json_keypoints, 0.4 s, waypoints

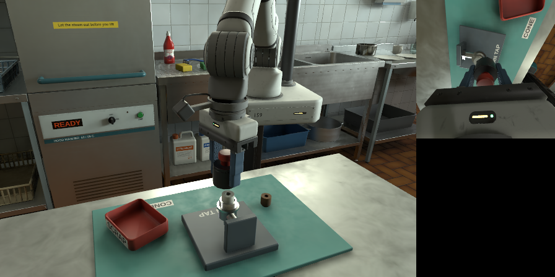R 658 -259 141, -1 0 -100, -88 -47 1, 46. Base. Camera 1156 -368 439, -90 14 -40, 15 99 1
{"arm": {"points": [659.0, -259.6, 260.5, 686.6, -243.9, 140.2, 628.5, -274.8, 140.8]}, "base": [0.0, 0.0, 0.000]}

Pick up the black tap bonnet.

{"arm": {"points": [677.0, -255.8, 258.4, 701.0, -242.4, 138.2, 651.4, -268.8, 138.5]}}
